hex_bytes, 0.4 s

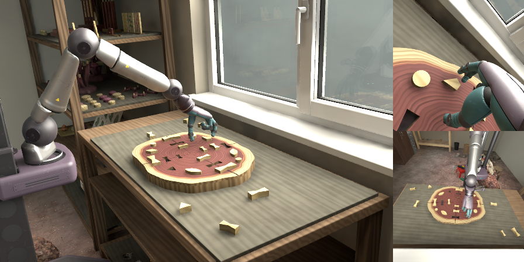R -11 507 1467, 4 100 -5, 87 -1 50, 82, tips 15 2 124, 25 105 124, 7 93 125, -10 40 66, -21 39 59. Base. Camera 582, -2 31 95, 100 6 0

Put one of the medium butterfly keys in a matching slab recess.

AD491F78E7E882076433C8008008007F3727827800800800800800800800800800800800800
